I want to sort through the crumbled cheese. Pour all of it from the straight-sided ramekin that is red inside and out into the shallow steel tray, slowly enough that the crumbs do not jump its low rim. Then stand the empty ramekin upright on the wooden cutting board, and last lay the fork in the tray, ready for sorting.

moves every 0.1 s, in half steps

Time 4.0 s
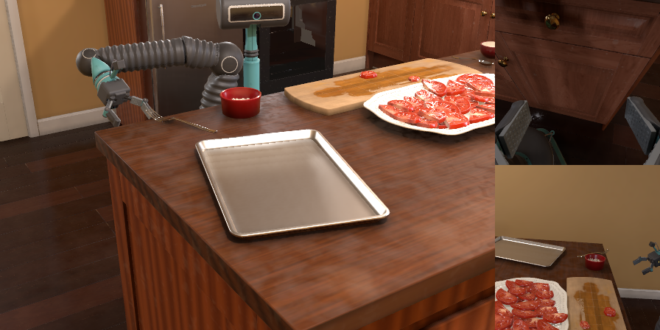C526 R425651644559550437430494429096e483629707

hold
R500494500
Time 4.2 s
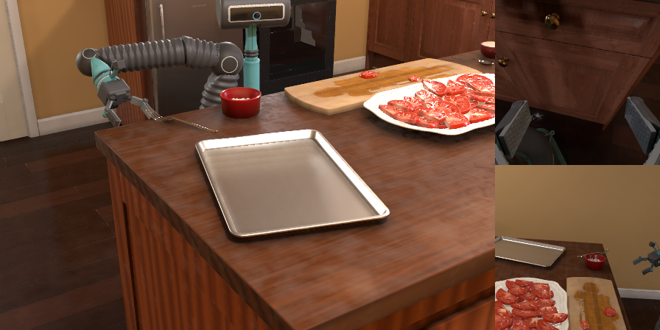C526 R425651644559550437430494429096e483629707

R500482500e500482500
R500466500e500464500
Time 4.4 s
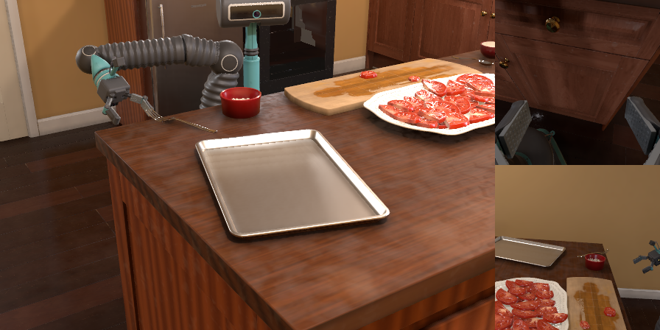C526 R425648644559550437430494429096e483627707

R500454500e500456500
R500450500e498458499
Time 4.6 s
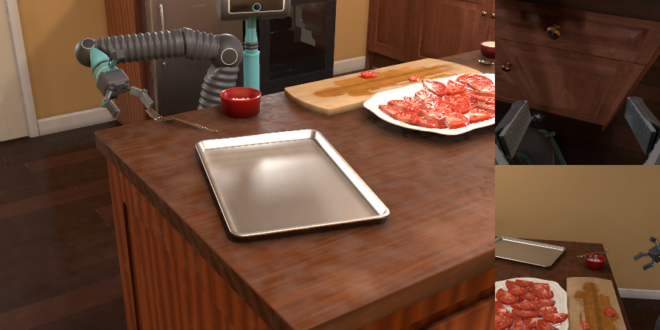C526 R425642644559550437430494429096e483623707

R500454500e498458499
R500456500e500458500
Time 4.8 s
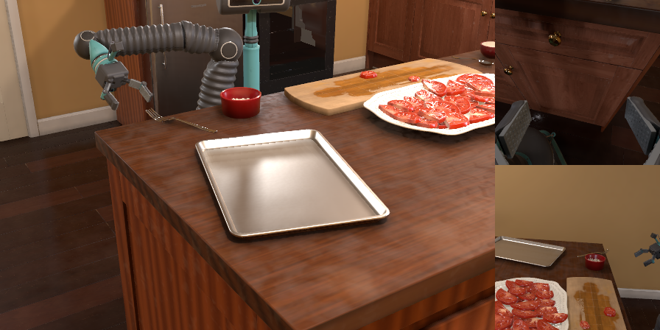C526 R425639644559550437430494429096e483618707

R500460500e500458500
R500468500e500458500
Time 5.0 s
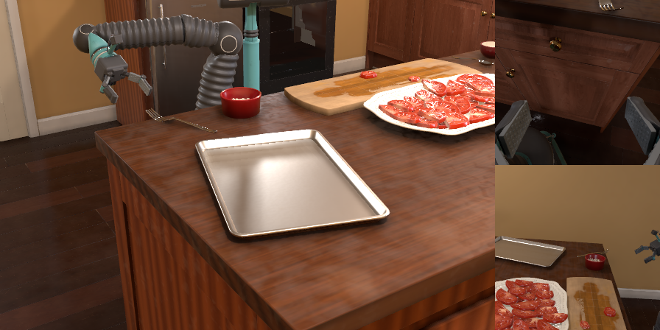C526 R425634644559550437430494429096e483614707

Re500472500
hold
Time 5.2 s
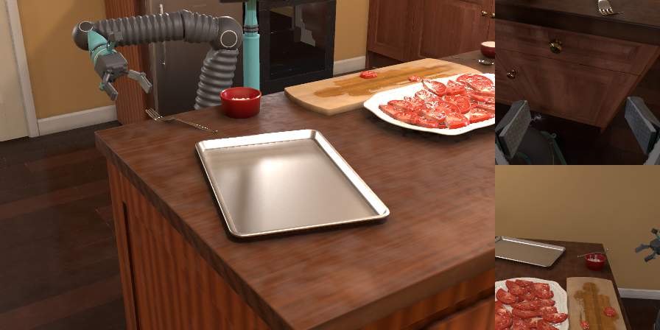C526 R425632644560550437430494429096e483610707

hold
hold
hold
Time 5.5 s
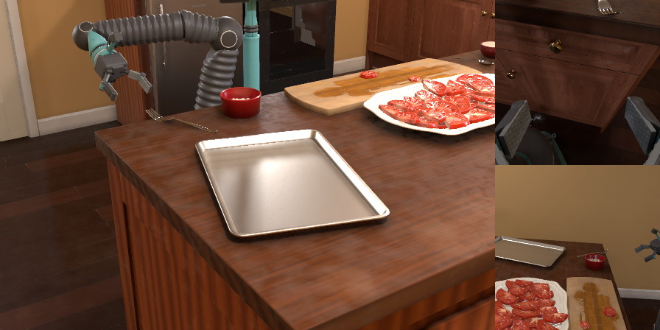C526 R425632644559550437430494429096e483610707

R492480494504502502460
R485458485508504506460
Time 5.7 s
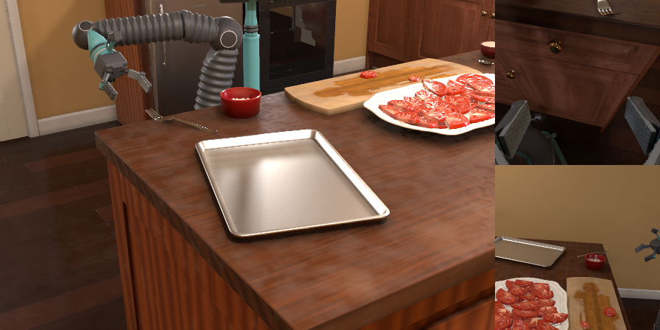C526 R424631643559551437430494429096e482610707

R481438473515504511460
R486422462518506514500
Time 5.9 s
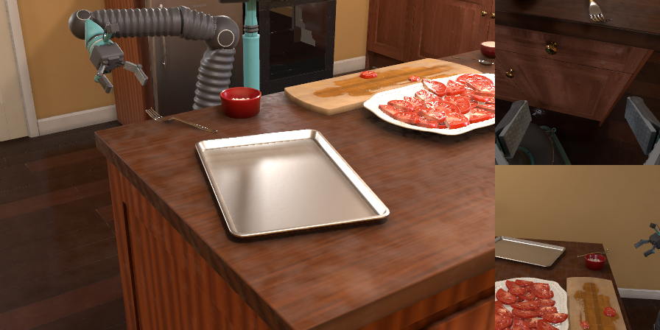C526 R422624640556557440429496430096e479609707

R505420452520508515500
R529428447520508515460
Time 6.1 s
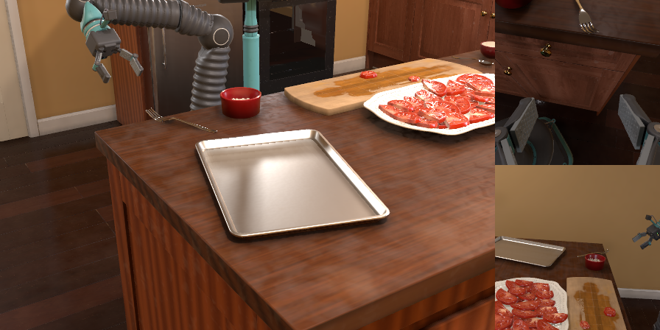C526 R422616636551565443427497431076e475609708

R554444444519508512460
R570462447515508511500
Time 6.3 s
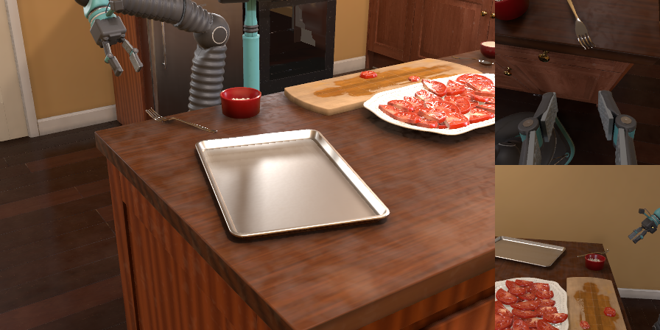C526 R427610629546572447426498433037e472608711

R584478450511506509500
R588488455510504508500
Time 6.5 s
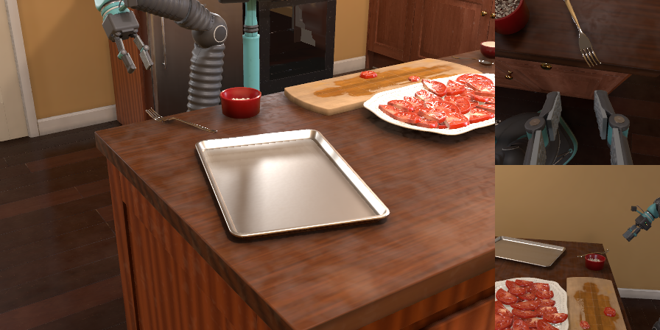C526 R436607624542576450424499435036e471609714

R592496456508504506500
R595502460508504506500
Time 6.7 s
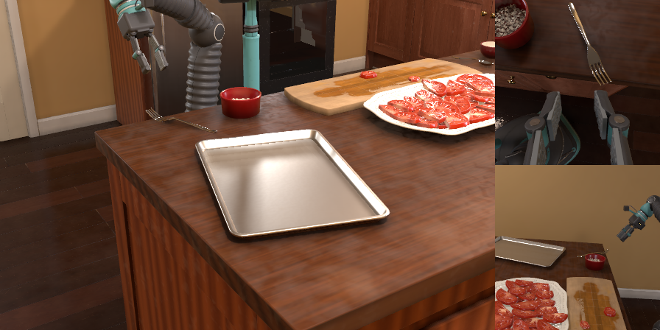C526 R446606619539579452423499436036e468609718

R594506461507504505500
R594506461507504505500
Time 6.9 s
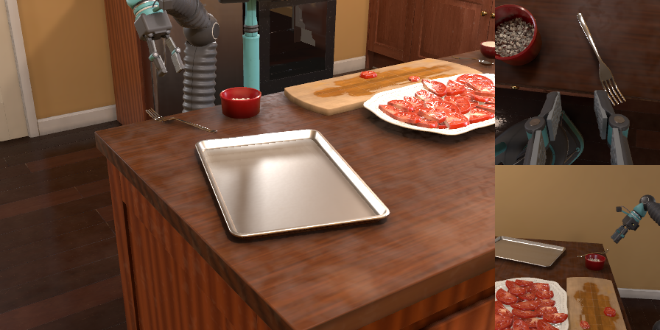C526 R456607615536581454422499437036e464609720

R594506461507502503500
R594508461507502503500
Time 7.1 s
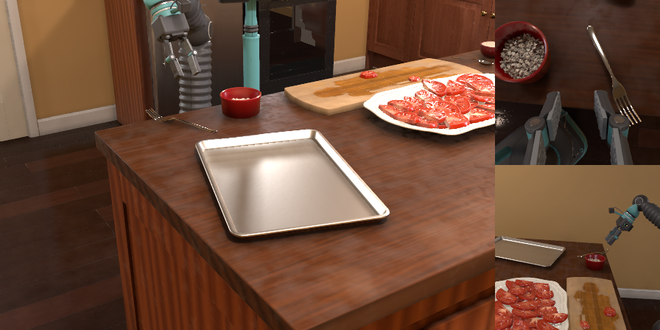C526 R466608611534583456422499438036e459608719

R592508461507502503500
R590508462507502505500
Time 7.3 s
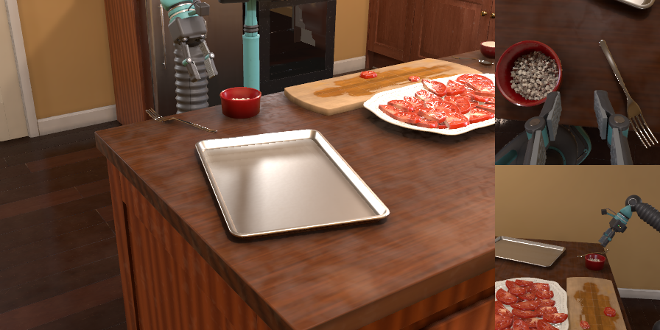C526 R474608608532585458421499439036e456608715

R574506468507502505500
R555504477506502502500
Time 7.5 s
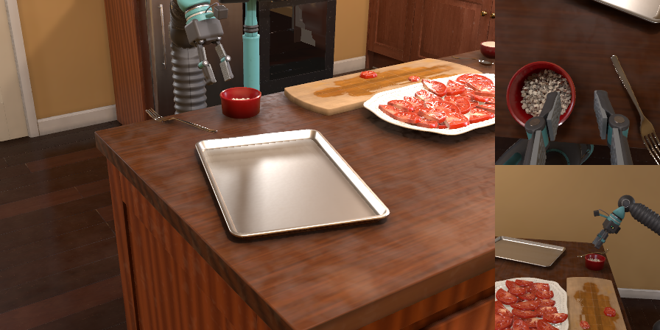C526 R483609604530587460421499439036e455607709

R529504488
hold
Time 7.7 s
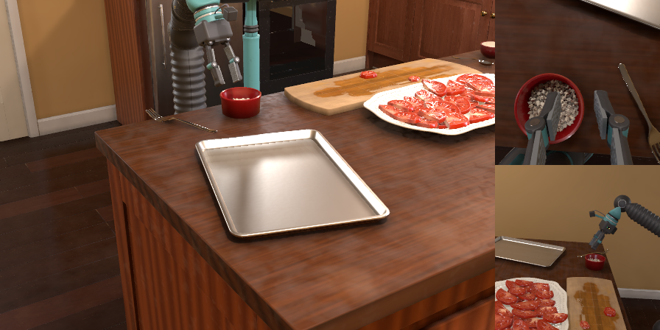C526 R488609602529588461420500440036e455607706

hold
hold
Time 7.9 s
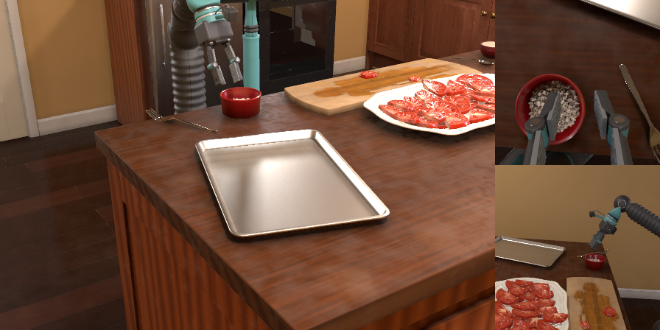C526 R488609602529588461420500440036e455607707

R485514511500502500500
R474530520500504500500
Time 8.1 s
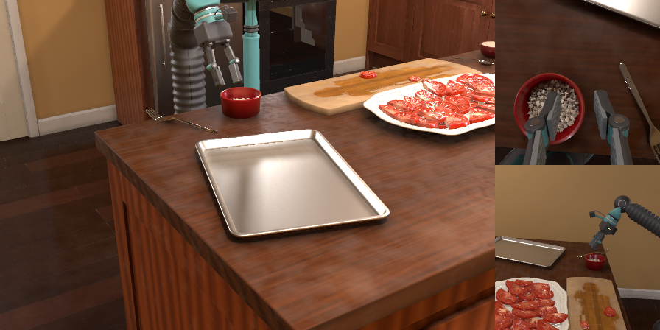C526 R488610602529588461420500440036e454607708

R482546512500504500500
R497556497
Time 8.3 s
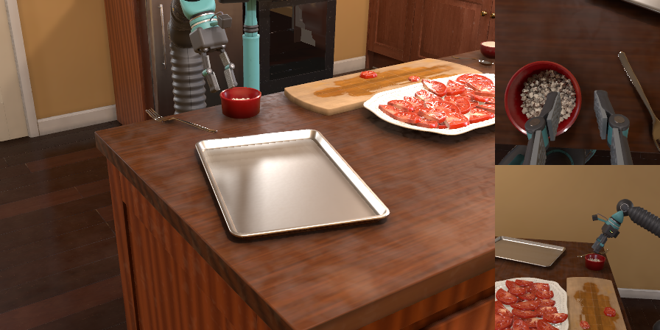C526 R485614605528587461419500441036e454607713

R504544491500502500500
R502524494
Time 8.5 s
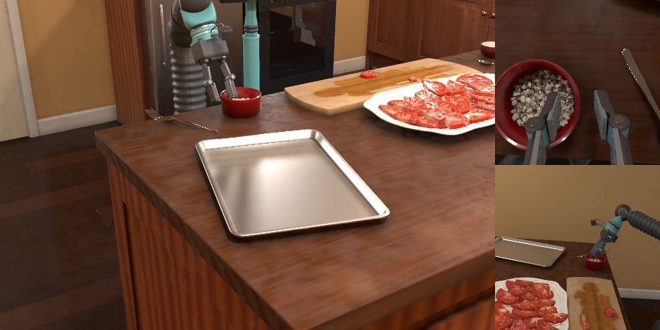C526 R485620604528588461419500442036e454608714

R501510498
hold
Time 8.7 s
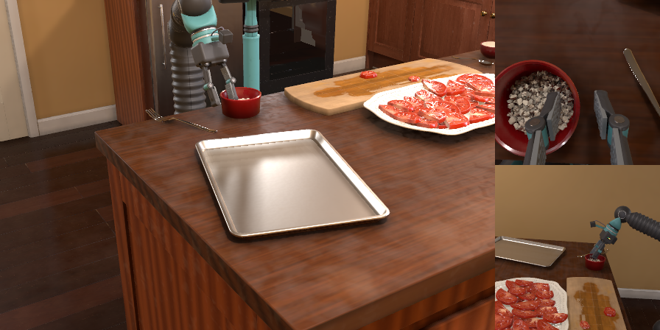C526 R485622603528588460418500442036e453608714

hold
R500500500500500500463
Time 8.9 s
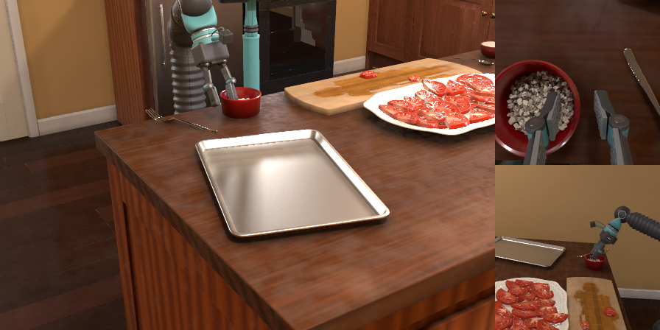C526 R486622603528587460418500442036e453608714

hold
hold
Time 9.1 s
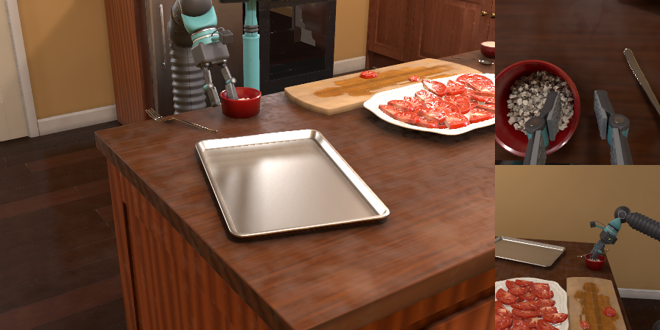C526 R486622603528588460418500442035e453608714

hold
hold
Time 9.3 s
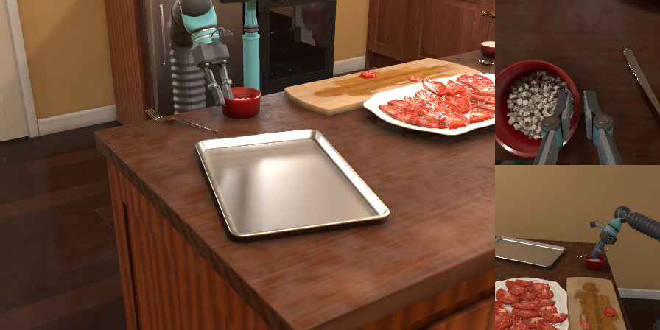C526 R486622603528588460418500442013e453608714

hold
hold
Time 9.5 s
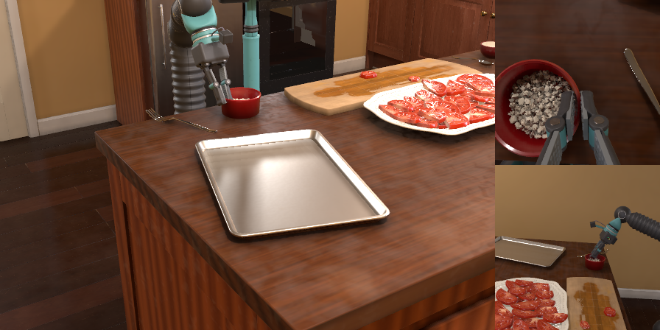C526 R486622603528587460418500442006e453608714

hold
hold
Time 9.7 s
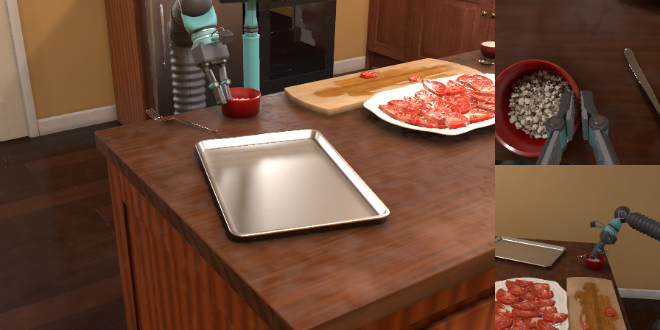C526 R486622603528587461418500442006e453608714

R502476494
R507452483499496502500
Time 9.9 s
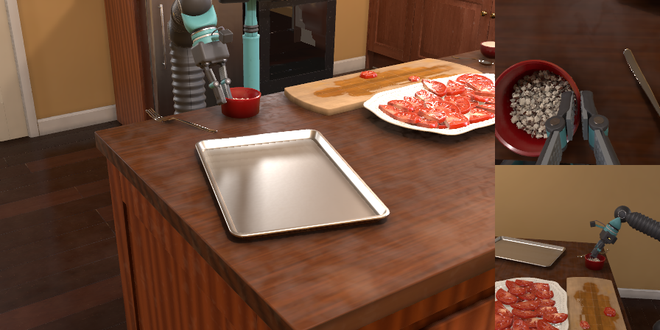C526 R486620603528587460418500442006e454607713

R515438465496488505500
R523434449491478507500
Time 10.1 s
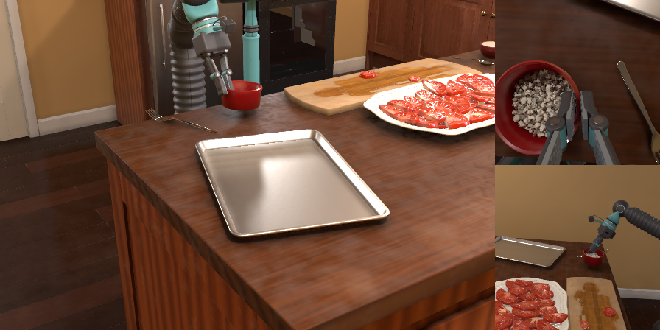C526 R487613600528588460421498439006e455607707

R529450441488470508500
R530472439486468507500
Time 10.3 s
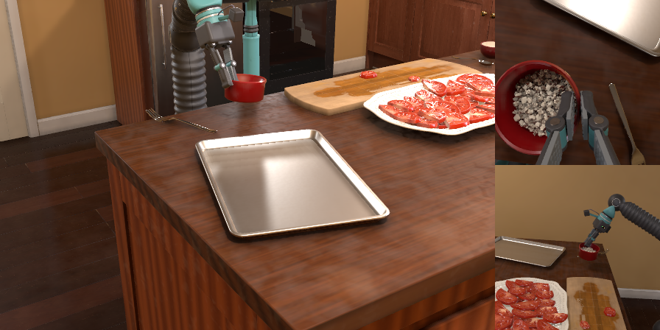C526 R490608593529587460428492431006e456606698

R528486438485466509500
R527486440484466508500
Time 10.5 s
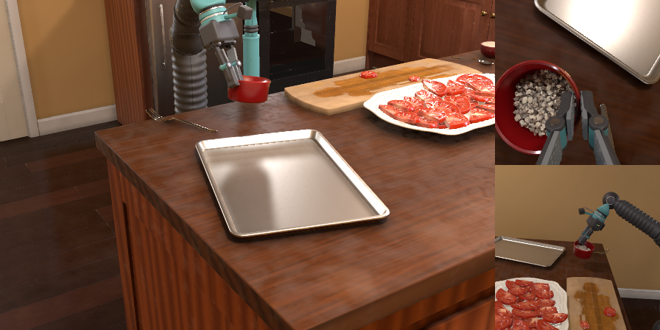C526 R493606587531586459438486423006e458607691

R527488442484466508500
R526488444482466508500
